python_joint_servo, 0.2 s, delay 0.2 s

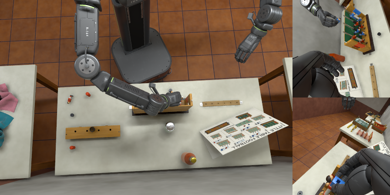R joints 75 32 -94 74 122 -53 -44, 528 -52 926, -26 13 -96, 27 96 5, 9, tips 12 27 104, 17 49 105, 3 48 105, -10 44 103, -24 45 91. L joints 99 77 -113 104 113 -39 -69, 500 321 991, 33 9 -94, -26 97 0, 50, tips 13 -8 105, 18 -71 105, 3 -71 105, -11 -71 102, -23 -73 92. Torso joints 775. Base. Camera 691 -259 1946, -19 8 -98, 41 91 0
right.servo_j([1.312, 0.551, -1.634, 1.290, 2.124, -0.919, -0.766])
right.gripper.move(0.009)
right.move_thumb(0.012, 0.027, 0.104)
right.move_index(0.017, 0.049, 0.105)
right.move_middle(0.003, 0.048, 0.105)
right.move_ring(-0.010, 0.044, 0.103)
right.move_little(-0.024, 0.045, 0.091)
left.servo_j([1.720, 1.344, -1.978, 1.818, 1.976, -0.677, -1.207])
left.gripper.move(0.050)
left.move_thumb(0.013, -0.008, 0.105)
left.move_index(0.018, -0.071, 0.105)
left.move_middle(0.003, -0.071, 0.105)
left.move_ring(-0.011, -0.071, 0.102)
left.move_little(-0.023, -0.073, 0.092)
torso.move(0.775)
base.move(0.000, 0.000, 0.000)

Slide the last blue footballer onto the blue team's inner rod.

right.servo_j([1.313, 0.553, -1.635, 1.293, 2.123, -0.918, -0.763])
right.gripper.move(0.000)
right.move_thumb(0.011, 0.045, 0.098)
right.move_index(0.017, 0.038, 0.101)
right.move_middle(0.003, 0.044, 0.103)
right.move_ring(-0.010, 0.041, 0.102)
right.move_little(-0.022, 0.045, 0.092)
left.servo_j([1.721, 1.346, -1.978, 1.821, 1.975, -0.677, -1.206])
left.gripper.move(0.051)
left.move_thumb(0.012, -0.008, 0.105)
left.move_index(0.018, -0.071, 0.106)
left.move_middle(0.004, -0.070, 0.105)
base.move(-0.012, 0.002, -0.016)
